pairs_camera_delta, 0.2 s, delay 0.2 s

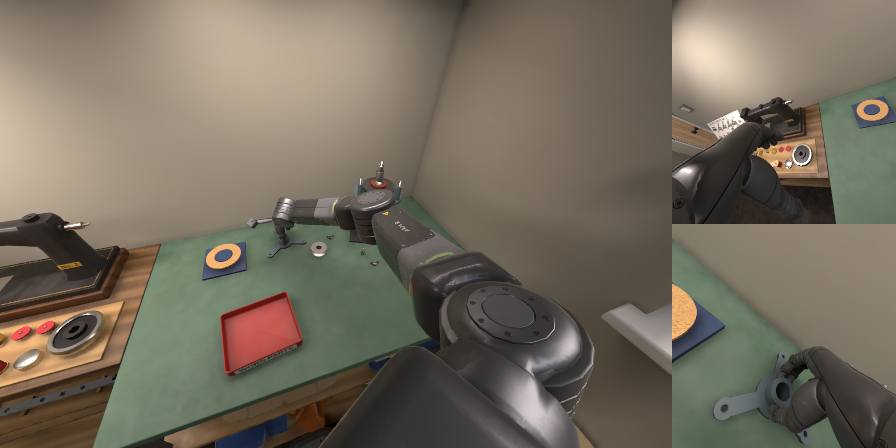R -202 52 891, -1 76 65, -37 -61 70, 34, tips 15 21 124, 24 70 125, 6 71 126, -10 43 56, -22 42 51. L -477 44 297, -1 76 65, 69 47 -54, 96, tips 15 12 123, 21 -106 124, 4 -106 125, -13 -107 122, -28 -104 102. Base. Head -44 40. Camera 650, 1 -76 -65

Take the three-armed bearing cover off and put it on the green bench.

R: position x=+1 y=-7 z=-6 rotation rx=-0.1 ry=+0.1 rz=+0.0 grip=+15 thumb thumb_x=+0 thumb_y=-10 thumb_z=+0 index index_x=+0 index_y=+10 index_z=+0 middle middle_x=+0 middle_y=+10 middle_z=+0 ring ring_x=+0 ring_y=-2 ring_z=+4 little little_x=+0 little_y=-1 little_z=+3 | L: position x=+0 y=+0 z=+0 | base forward=+0 left=+0 turn_left=+0.0
